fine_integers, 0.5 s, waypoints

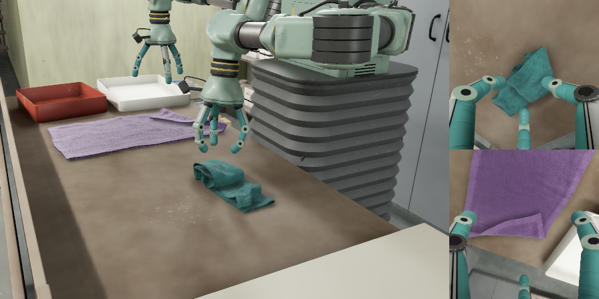R 413 -297 158, 0 0 -100, -9 -100 0, 142, tips 0 -83 146, 71 41 147, -71 41 146. L 446 157 95, 13 8 -99, -24 -97 -11, 60, tips 0 38 147, 33 -19 147, -33 -19 147. Base. Camera 848 959 440, -43 -82 -37, -89 46 2
41267,-29707,15809,-31347,1369,-49,14210,0,-8251,14637,7092,4105,14683,-7059,4084,14647,44575,15740,9529,-30160,3747,-1749,6025,0,3823,14663,3260,-1913,14685,-3325,-1910,14669,0,0,0

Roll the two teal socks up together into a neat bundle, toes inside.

41264,-29780,15789,-31330,1369,-53,14210,0,-8265,14717,7102,4109,14695,-7068,4088,14640,45099,11865,9136,-26663,4824,-1017,6065,0,3798,14628,3340,-1909,14716,-3329,-1920,14663,20,-13,-1
